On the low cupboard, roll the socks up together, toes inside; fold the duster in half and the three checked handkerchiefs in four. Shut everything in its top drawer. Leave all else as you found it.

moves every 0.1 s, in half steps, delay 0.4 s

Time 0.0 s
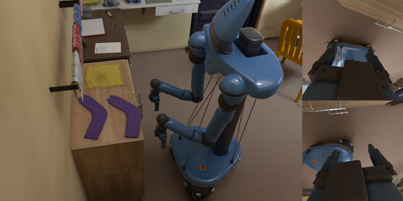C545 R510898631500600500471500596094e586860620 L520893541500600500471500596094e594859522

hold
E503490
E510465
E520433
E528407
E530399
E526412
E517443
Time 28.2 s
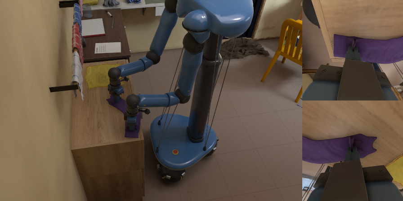C545 R446830577499600500420499560004e505780631 L474830518494600499503501600004e549790550

hold
hold
hold
R500500502500500500511 L500500500500500500511
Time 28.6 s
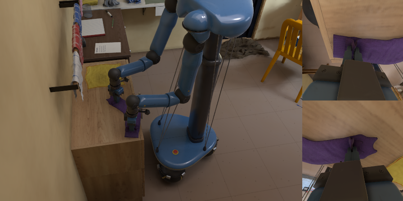C545 R446832577499600500420499560004e505780631 L474831518494600499503501600012e549790550

R497500504 L499500496
R493502507500500500510 L500500490500500500510
R491500506 L500500488
R491500506500500498511 L500500488500500500511
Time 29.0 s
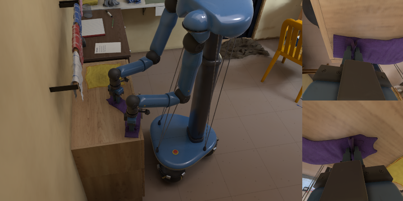C545 R446832577499600500420499560013e505780631 L474831518494600499503501600014e549790550

R490500508 L498500487
R490500508 L498500487
R491500506 L500500488
R491500506 L500500490500500500497
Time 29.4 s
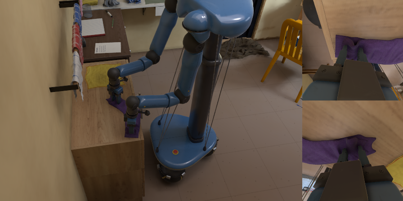C545 R445832578499600500420499560034e505780631 L474831517494600500503501600035e548790549

L499500494500500500509
R498498502 L500498498
R498488500 L500488500
R500476500 L500476500500500500510
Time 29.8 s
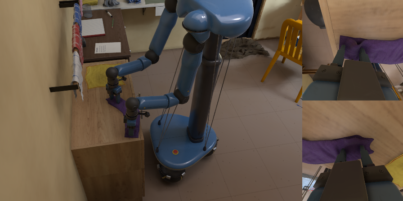C545 R443832580500600500420500560045e503780631 L474831514494600500503501600046e547790549

R500462500 L500462500
R500456500 L500456500500500500491
R500470500 L502470500
L502490500
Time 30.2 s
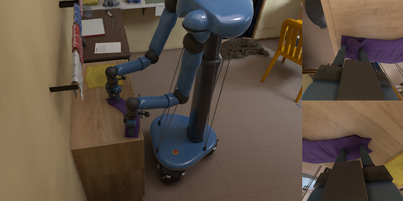C545 R442830580500600500420500560045e503780631 L474830513494600500503501600048e547790548

hold
hold
hold
hold
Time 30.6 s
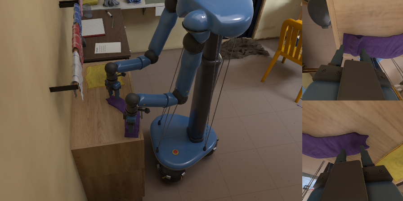C545 R442823580500600500420500560045e502779631 L474823513494600500503501600046e545790547

R483510513498500500507
R469518525494502497500
R467520524495502495500
R474520519497500493500
R483518513497500495500
R491514506496500497500
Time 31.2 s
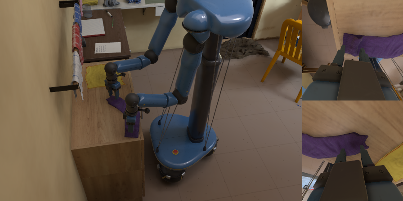C545 R441824581500600500420500560045e502779631 L474823513494600500503501600045e545790547

R498514502
R500514500
R502514500
R500512500
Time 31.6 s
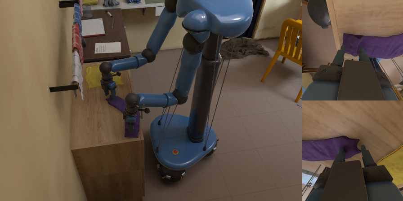C545 R435828585504600497421505560052e498778633 L474823513494600500503501600045e545790547

R500506500
hold
R500502500500500500492
hold
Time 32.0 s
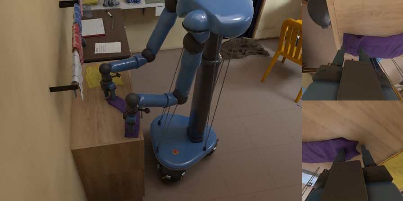C545 R435832586505600496421507560052e498778633 L474823513494600500503501600045e545790547

hold
hold
R500500500500500500493
R502500498
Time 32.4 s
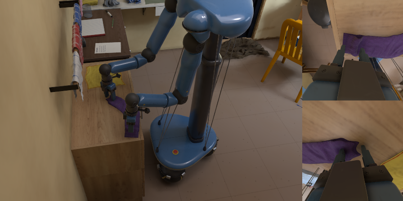C545 R435832586505600495421507560052e498778633 L474823513494600500503501600045e545790547

R505502497498500498490
R507502495498500498490
R507502497498500498494
R507502495498500498500
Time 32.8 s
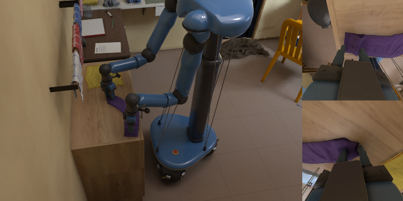C545 R435832585506600495421507560038e498778633 L474823513494600500503501600045e545790547

R507502495498500498493
R507502495497500495500
R507502495497500495492
R507500495495500493492
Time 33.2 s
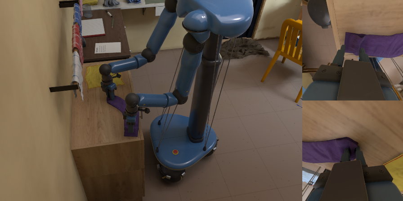C545 R436832585507600494421509560022e498778633 L474823513494600500503501600045e545790547

R509502496493500493500
R507502495493500493500
R507500495495500493500
hold
